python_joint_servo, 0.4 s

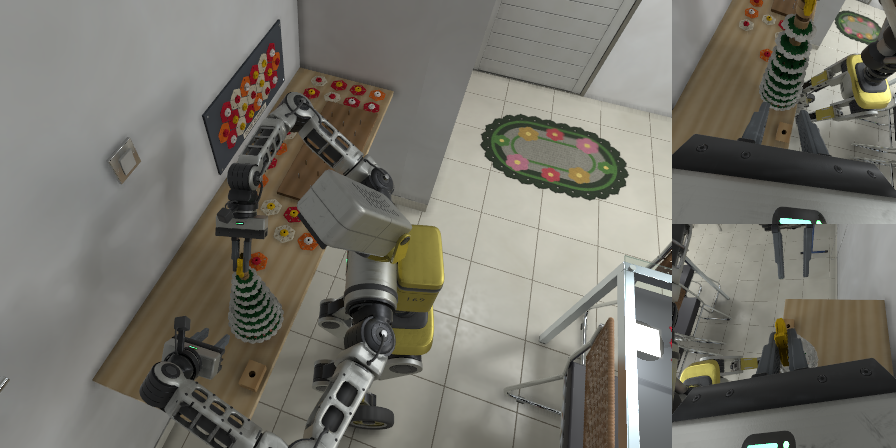R joints 123 27 -91 103 -48 53 -16, 359 83 373, 0 71 -71, 100 0 0, 12. L joints 118 67 -100 93 145 -91 110, 396 239 321, -16 -69 -71, -98 22 0, 40. Torso joints 356. Base. Camera 130 576 1288, 1 -57 -82, -100 -7 3
right.servo_j([2.141, 0.468, -1.587, 1.796, -0.830, 0.922, -0.272])
right.gripper.move(0.012)
left.servo_j([2.051, 1.166, -1.737, 1.616, 2.530, -1.595, 1.925])
left.gripper.move(0.040)
torso.move(0.356)
base.move(0.000, 0.000, 0.000)

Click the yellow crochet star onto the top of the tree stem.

right.servo_j([2.137, 0.470, -1.593, 1.806, -0.840, 0.912, -0.269])
right.gripper.move(0.009)
left.servo_j([2.051, 1.166, -1.737, 1.617, 2.530, -1.595, 1.925])
